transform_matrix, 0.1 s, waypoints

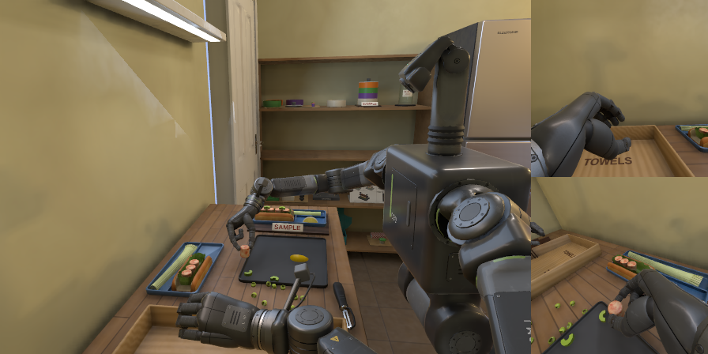R 461 -230 936, -24 66 -71, 94 34 0, 13, tips 15 25 124, 16 63 125, 6 44 67, -10 41 60, -21 40 54. L 487 181 1003, 58 -58 -57, -79 -22 -58, 29, tips 15 -25 125, 21 -69 126, 4 -69 125, -12 -70 121, -27 -72 109. Base. Camera 334 699 1404, 6 -96 -26, -100 -5 -2
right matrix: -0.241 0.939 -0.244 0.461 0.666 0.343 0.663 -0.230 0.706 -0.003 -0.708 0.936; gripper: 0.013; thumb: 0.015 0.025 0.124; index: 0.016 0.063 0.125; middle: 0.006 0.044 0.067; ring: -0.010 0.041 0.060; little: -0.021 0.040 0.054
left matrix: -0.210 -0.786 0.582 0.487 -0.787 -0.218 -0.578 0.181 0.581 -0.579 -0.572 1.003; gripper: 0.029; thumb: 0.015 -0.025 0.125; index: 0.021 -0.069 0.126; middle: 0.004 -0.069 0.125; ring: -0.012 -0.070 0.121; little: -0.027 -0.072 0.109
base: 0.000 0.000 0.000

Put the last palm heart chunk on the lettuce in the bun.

right matrix: -0.127 0.983 -0.132 0.511 0.696 0.183 0.694 -0.227 0.706 -0.003 -0.708 0.946; gripper: 0.000; thumb: 0.015 0.033 0.123; index: 0.016 0.057 0.124; middle: 0.006 0.044 0.066; ring: -0.010 0.041 0.059
left matrix: -0.203 -0.791 0.577 0.487 -0.790 -0.216 -0.574 0.181 0.578 -0.572 -0.582 1.003; index: 0.021 -0.069 0.125; middle: 0.004 -0.068 0.125; ring: -0.012 -0.069 0.121
base: 0.000 0.001 0.000
